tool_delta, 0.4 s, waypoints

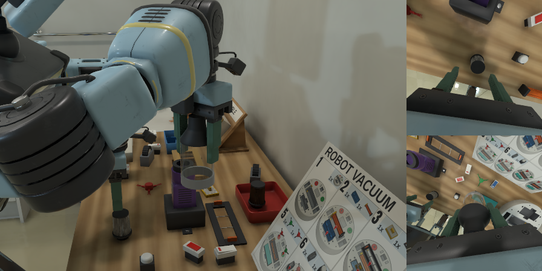R -10 271 615, 1 100 0, 77 -1 -64, 57. L -197 464 790, -1 100 0, 26 0 -97, 69. Base. Camera 1351, 0 37 93, 100 0 0

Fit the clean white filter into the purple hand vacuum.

R500500500500500500490 L507508561500501500483 B500500500
